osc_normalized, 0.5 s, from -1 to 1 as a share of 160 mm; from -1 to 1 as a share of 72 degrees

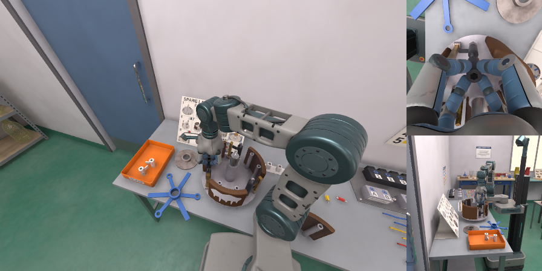R 390 268 210, 2 0 -100, 84 -54 1, 19, tips 0 -19 157, 19 0 157, 0 20 158, -20 0 157. Base. Camera 18 186 740, 68 20 -71, 28 -96 0

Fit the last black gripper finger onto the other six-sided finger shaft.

[0.003, -0.001, -0.201, 0.000, 0.000, 0.000, 0.94, 0.000, 0.000, 0.000, 0.004, 0.006, 0.002, 0.000, 0.000, 0.000, 0.000, 0.006, -0.006, 0.000, 0.000, 0.000]
